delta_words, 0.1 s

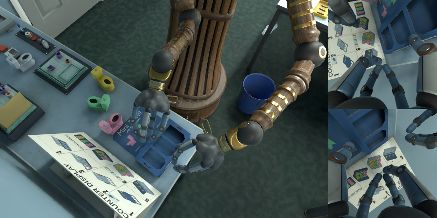R -51 858 341, -23 58 -78, -16 -82 -55, 105, tips 0 -109 179, 15 0 179, 0 15 179, -15 0 179. L 74 909 254, -79 58 -20, 15 50 85, 101, tips 0 106 180, 15 1 179, 0 -15 179, -14 0 179. Camera 1007, 2 88 47, 100 -2 0

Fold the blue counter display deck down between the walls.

R right 4 down 21 near 3 tipaway 0 open 1t500500500i500500500m500500500r500500500 L left 2 down 6 tipnear 2 open 4t500504499i501500500m500500500r500500500
